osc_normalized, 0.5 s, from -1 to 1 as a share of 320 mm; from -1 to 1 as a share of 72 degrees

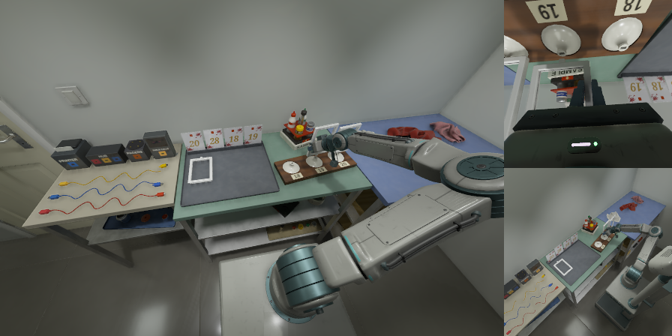R 585 -270 147, 66 10 -74, -14 99 1, 13. Base. Camera 1 135 714, 66 -12 -74, -17 -98 0

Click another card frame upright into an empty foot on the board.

[0.001, -0.008, -0.005, 0.000, 0.000, 0.000, 1.00, 0.000, 0.000, 0.000]
